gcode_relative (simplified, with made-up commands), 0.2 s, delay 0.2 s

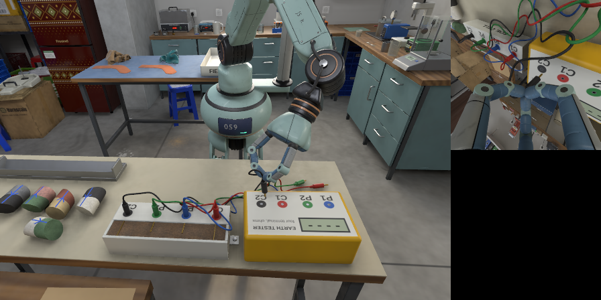R 623 77 154, 43 -49 -76, 43 85 -30, 1, tips 0 -10 133, 5 3 131, -9 5 133. Base. Camera 1052 30 516, -83 -6 -56, -6 100 -3

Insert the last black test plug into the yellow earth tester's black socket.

G91 G1 X-0.6 Y0.4 Z-0.4 A-2.0 B0.2 C-0.1 S0.0
